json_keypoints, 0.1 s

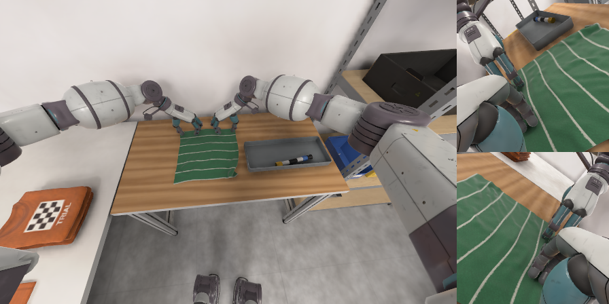R 745 95 821, 1 0 -100, -21 98 0, 49, tips 20 23 153, 30 92 154, 6 92 154. L 706 279 820, 1 0 -100, -20 98 -1, 49, tips 21 -23 153, 30 -92 154, 5 -93 154. Camera 186 9 1433, 57 7 -82, 13 -99 0
{"right": {"points": [744.0, 95.7, 940.7, 752.0, 61.8, 820.8, 737.7, 129.0, 820.5], "thumb": [20.4, 22.8, 153.0], "index": [29.9, 92.0, 153.9], "middle": [5.7, 91.9, 154.3]}, "left": {"points": [705.5, 279.5, 940.4, 699.2, 312.6, 820.2, 713.3, 245.3, 820.6], "thumb": [21.5, -23.2, 153.1], "index": [29.7, -92.0, 154.4], "middle": [5.4, -92.7, 154.4]}}

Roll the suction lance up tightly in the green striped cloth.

{"right": {"points": [745.7, 95.3, 939.9, 753.8, 61.5, 820.0, 739.6, 128.8, 819.8], "thumb": [21.4, 22.8, 153.0], "index": [29.9, 92.0, 154.9], "middle": [5.7, 91.8, 154.3]}, "left": {"points": [706.9, 279.9, 938.3, 700.8, 313.1, 818.1, 715.0, 246.1, 818.4], "thumb": [20.9, -23.4, 153.6], "index": [29.7, -92.5, 154.1], "middle": [6.4, -92.7, 154.4]}}
